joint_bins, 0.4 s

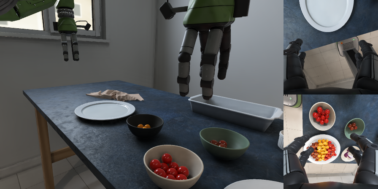R joints 11 16 83 22 124 148 96, 599 -279 1141, 16 5 -99, 96 24 16, 95, tips 18 -57 147, 18 54 147, -18 54 147, -18 -54 147. L joints 13 19 91 9 110 164 167, 561 289 1157, 2 -6 -100, -31 -95 5, 126, tips 18 74 147, 18 -74 147, -18 -74 147, -18 74 147. Torso joints 775. Camera 298 -437 1189, 65 72 -24, 75 -67 3

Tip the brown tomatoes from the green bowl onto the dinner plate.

124 124 84 173 159 72 154 135 128 136 128 128 116 128 128 116 128 128 140 128 164 127 119 134 122 128 121 255 128 128 128 128 128 128 128 128 128 128 128 128 128
